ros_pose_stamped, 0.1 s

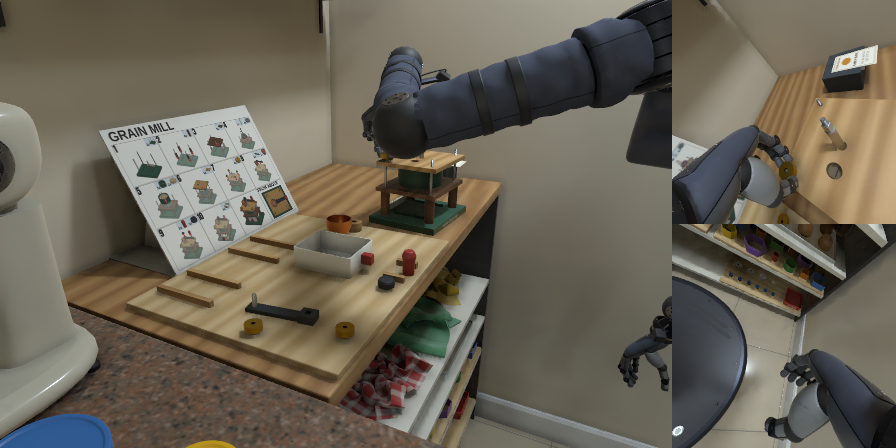R 96 -290 488, -37 0 -93, 93 0 -37, 60, tips 15 9 125, 21 84 126, 4 85 125, -12 85 122, -28 87 109. L 608 147 1069, -1 1 -100, -93 37 1, 18, tips 18 -31 124, 24 -63 125, 6 -64 125, -9 -40 63, -21 -39 57. Camera -156 956 1308, 71 -61 -35, -65 -76 -1
right_pose: {position: {x: 0.0957, y: -0.2902, z: 0.4876}, orientation: {x: -0.695, y: -0.694, z: 0.133, w: 0.135}}
right_gripper: {position: 0.0603}
right_thumb: {thumb_x: 0.0150, thumb_y: 0.0092, thumb_z: 0.1245}
right_index: {index_x: 0.0210, index_y: 0.0844, index_z: 0.1257}
right_middle: {middle_x: 0.0041, middle_y: 0.0847, middle_z: 0.1254}
right_ring: {ring_x: -0.0124, ring_y: 0.0849, ring_z: 0.1217}
right_little: {little_x: -0.0275, little_y: 0.0867, little_z: 0.1094}
left_pose: {position: {x: 0.6082, y: 0.1469, z: 1.0692}, orientation: {x: -0.559, y: 0.829, z: 0.008, w: 0.001}}
left_gripper: {position: 0.0184}
left_thumb: {thumb_x: 0.0179, thumb_y: -0.0305, thumb_z: 0.1239}
left_index: {index_x: 0.0236, index_y: -0.0635, index_z: 0.1252}
left_middle: {middle_x: 0.0063, middle_y: -0.0644, middle_z: 0.1250}
left_ring: {ring_x: -0.0094, ring_y: -0.0405, ring_z: 0.0626}
left_little: {little_x: -0.0206, little_y: -0.0393, little_z: 0.0566}

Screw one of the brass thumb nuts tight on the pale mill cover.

right_pose: {position: {x: 0.0959, y: -0.2903, z: 0.4876}, orientation: {x: -0.695, y: -0.694, z: 0.133, w: 0.135}}
right_gripper: {position: 0.0601}
right_thumb: {thumb_x: 0.0152, thumb_y: 0.0090, thumb_z: 0.1245}
right_index: {index_x: 0.0210, index_y: 0.0837, index_z: 0.1256}
right_middle: {middle_x: 0.0040, middle_y: 0.0842, middle_z: 0.1254}
right_ring: {ring_x: -0.0125, ring_y: 0.0854, ring_z: 0.1217}
right_little: {little_x: -0.0275, little_y: 0.0865, little_z: 0.1094}
left_pose: {position: {x: 0.6077, y: 0.1474, z: 1.0690}, orientation: {x: -0.371, y: 0.929, z: 0.002, w: 0.000}}
left_gripper: {position: 0.0031}
left_thumb: {thumb_x: 0.0159, thumb_y: -0.0485, thumb_z: 0.1179}
left_index: {index_x: 0.0226, index_y: -0.0535, index_z: 0.1222}
left_middle: {middle_x: 0.0053, middle_y: -0.0527, middle_z: 0.1202}
left_ring: {ring_x: -0.0104, ring_y: -0.0405, ring_z: 0.0602}
left_little: {little_x: -0.0203, little_y: -0.0400, little_z: 0.0554}
